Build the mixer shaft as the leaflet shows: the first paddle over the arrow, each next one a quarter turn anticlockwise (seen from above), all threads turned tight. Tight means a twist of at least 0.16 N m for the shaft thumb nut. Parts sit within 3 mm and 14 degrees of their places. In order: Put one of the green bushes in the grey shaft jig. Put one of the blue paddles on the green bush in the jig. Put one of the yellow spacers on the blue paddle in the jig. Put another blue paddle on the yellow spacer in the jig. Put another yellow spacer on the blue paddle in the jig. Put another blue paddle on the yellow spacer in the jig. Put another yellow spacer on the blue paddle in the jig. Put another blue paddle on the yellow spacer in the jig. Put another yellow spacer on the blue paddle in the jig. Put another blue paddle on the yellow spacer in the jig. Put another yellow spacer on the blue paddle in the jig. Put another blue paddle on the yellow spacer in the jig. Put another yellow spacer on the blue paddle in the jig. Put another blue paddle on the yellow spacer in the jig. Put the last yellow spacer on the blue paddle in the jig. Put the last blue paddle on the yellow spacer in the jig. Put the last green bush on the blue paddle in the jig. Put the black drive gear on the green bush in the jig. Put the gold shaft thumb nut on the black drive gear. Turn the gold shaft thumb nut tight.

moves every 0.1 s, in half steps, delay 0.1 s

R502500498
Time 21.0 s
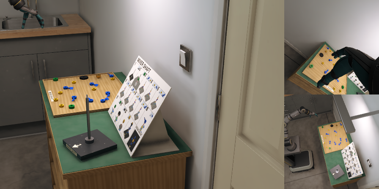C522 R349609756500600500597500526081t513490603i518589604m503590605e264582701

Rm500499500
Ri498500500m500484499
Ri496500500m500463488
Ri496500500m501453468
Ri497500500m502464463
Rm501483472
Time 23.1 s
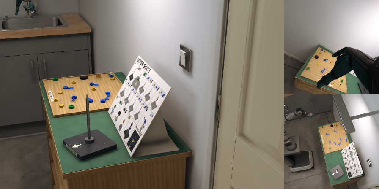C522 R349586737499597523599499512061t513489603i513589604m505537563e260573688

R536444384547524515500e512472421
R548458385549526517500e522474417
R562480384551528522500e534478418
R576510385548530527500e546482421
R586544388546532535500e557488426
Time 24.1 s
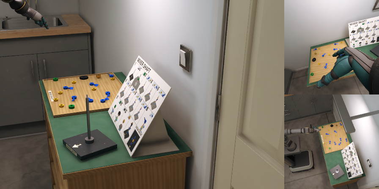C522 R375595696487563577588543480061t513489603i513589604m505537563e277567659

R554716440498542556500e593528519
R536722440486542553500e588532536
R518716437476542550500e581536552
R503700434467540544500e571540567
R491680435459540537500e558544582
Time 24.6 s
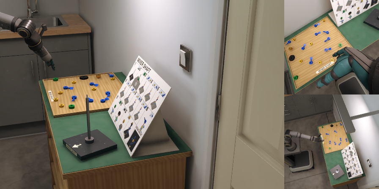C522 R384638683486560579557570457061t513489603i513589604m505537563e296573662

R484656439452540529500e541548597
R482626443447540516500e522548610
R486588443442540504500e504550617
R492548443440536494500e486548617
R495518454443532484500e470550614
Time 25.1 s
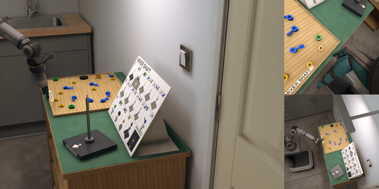C522 R381667670494582558530556423061t513489603i513589604m505537563e304582680

R496494470447528478500e456548609
R497476486452524473500e445548602
R498458498458522467500e435546594
R502444504463518461500e430544581
R503432512469514460500e427542569
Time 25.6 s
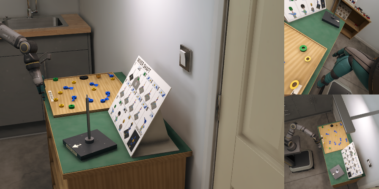C522 R381665664517595526520522405061t513489603i513589604m505537563e296591702

R503428518475510460500e430538557
R496442524480508465500e433536547
R484470527486510471500e437532540
R474498526492510477500e446530530
R472512522495510482500e452524523
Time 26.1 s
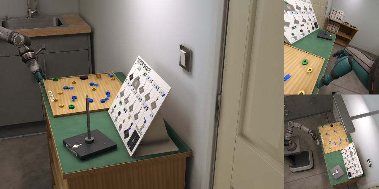C522 R381654668542590509515503401061t513489603i513589604m505537563e282599713

R477514516497508486500e463518515
R483510509499506492500e475512510
hold
R496502502500502498500
hold
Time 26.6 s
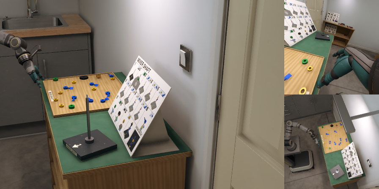C522 R377656671550587505511500401061t513489603i513589604m505537563e275602717

hold
R502500498
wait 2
B506498502
B519493505
R504502498 B534488508
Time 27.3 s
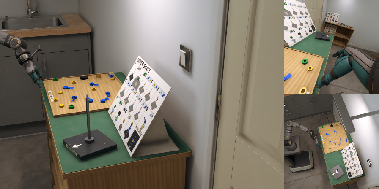C522 R377656671550586505511500401061t513489603i513589604m505537563e275603717

B546483511
B553480514
B557479515
B557480515
B553481513
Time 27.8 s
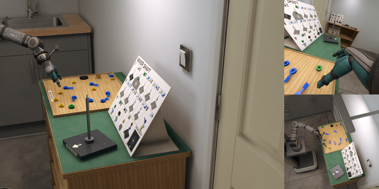C522 R401656674550586507515500401061t513489603i513589604m505537563e297603716

B544484511
B531488508
B517494505
hold
hold
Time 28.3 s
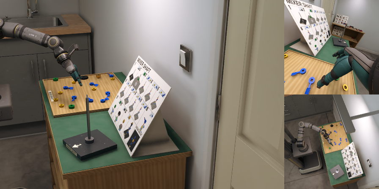C522 R422656678549587509518500402061t513489603i513589604m505537563e316603715

hold
hold
hold
hold
R495506495500504500500t500503501i500497501
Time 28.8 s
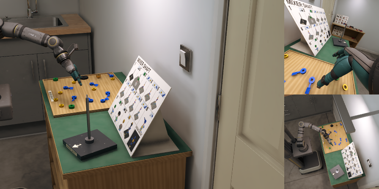C522 R421656678549586509518500402061t513489603i513589604m505537563e316603716

R487516492500506500500t500509501i500492501
R475528488500512500500t500511501i500489501
R468538485500514500500t500512500i500488500
R462548482500518500500t500504500i500498500
R461556478500518500500t500508501i500491501m501500499
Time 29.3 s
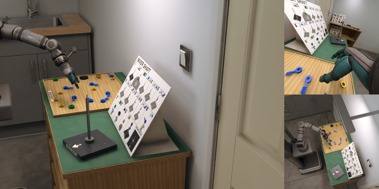C522 R417661676550586506512500401042t513502604i513576605m505537563e314605717

R465558479500518502500t500504500i500496500m501500500
R473556480502514502500t500508500i500493500m500500499
R482546483t501516499i501486499m500500498
R490536486500506500500t500499500i500501500m500499500
R495522491t499496500i499504500m500500501
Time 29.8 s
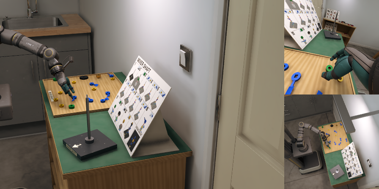C522 R411671672550587501502500400024t513514605i514564605m505537561e313610719

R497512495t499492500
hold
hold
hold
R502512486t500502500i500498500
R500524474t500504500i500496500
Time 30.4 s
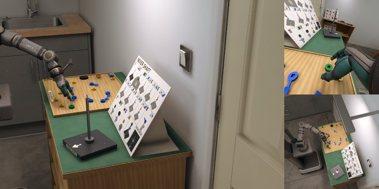C522 R411674672550586500501500400035t512507605i512571606m505537562e313612719

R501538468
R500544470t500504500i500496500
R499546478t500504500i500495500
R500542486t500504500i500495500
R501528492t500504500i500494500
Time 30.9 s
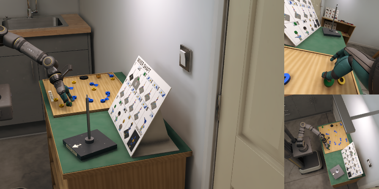C522 R411680667550587500501500400027t513512605i513566606m505537562e317613720

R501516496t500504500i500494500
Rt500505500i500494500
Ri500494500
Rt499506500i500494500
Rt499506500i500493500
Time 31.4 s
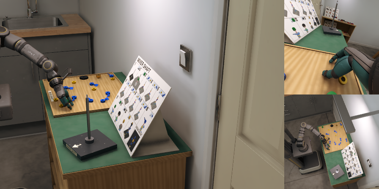C522 R410684666551586500501500400019t514516605i513558606m505537562e318614720

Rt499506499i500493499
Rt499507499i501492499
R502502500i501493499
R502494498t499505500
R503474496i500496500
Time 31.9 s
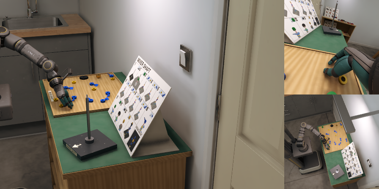C522 R410684666550586500501500400008t514522605i513549605m505537562e318614720

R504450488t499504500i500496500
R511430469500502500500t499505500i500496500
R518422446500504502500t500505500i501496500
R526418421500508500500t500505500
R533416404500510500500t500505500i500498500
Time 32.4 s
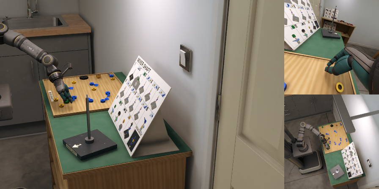C522 R412675662550587500500500400000t513529605i514544605m505537562e318609718

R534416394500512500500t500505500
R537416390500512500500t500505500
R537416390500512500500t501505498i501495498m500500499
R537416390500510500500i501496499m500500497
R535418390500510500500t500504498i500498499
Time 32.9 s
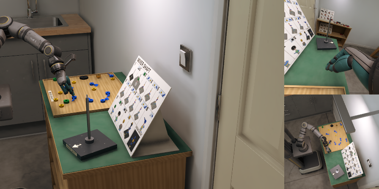C522 R418658642549587497493500400000t513533605i514542605m505537562e331599711

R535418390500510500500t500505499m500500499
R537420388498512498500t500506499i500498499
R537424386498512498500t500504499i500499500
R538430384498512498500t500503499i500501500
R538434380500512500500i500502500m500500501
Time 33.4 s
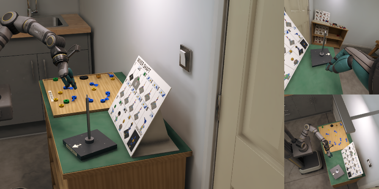C522 R426642620549587493485500401000t512532605i514541605m505537560e344592699

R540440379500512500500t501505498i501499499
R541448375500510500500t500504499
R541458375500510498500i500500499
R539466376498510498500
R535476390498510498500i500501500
